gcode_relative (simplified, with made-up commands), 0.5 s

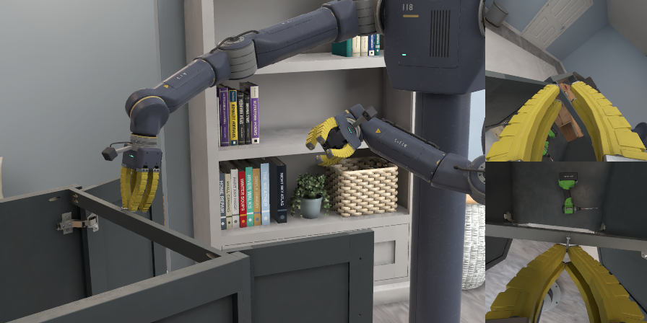R 833 -341 845, 21 -2 -98, -13 -99 0, 0. L 590 21 996, 96 26 -6, 19 -51 84, 17. Camera 1824 972 1341, -70 -68 -23, -69 72 -3

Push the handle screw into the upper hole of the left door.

T1 G91 G1 X-0.7 Y0.1 Z6.0
T2 G91 G1 X0.0 Y0.0 Z0.0 A0.0 B0.0 C0.0 S15.8
